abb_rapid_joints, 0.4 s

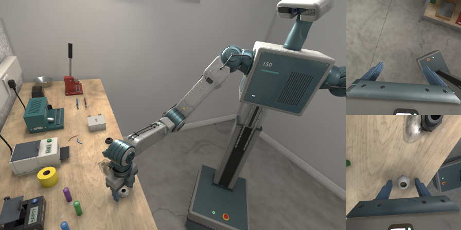R joints 35 27 66 23 -103 -86, 644 -502 19, 0 0 -100, -97 25 0, 62. L joints -8 109 134 -91 57 18, 422 387 265, 25 -8 -97, -50 -86 -6, 110. Torso joints 834. Camera 989 -265 644, -82 -20 -53, -31 94 12
T_ROB_R: MoveAbsJ [34.7,27.2,66.1,22.9,-103.1,-86.2], vmax, fine, tool0;
T_ROB_R: g_MoveTo 61.7;
T_ROB_L: MoveAbsJ [-8.4,109.1,134.5,-90.6,57.3,17.7], vmax, fine, tool0;
T_ROB_L: g_MoveTo 110.0;
Set_torso [834.3];

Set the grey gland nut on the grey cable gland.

T_ROB_R: MoveAbsJ [34.5,27.1,66.0,22.8,-102.8,-86.3], vmax, fine, tool0;
T_ROB_R: g_MoveTo 23.7;
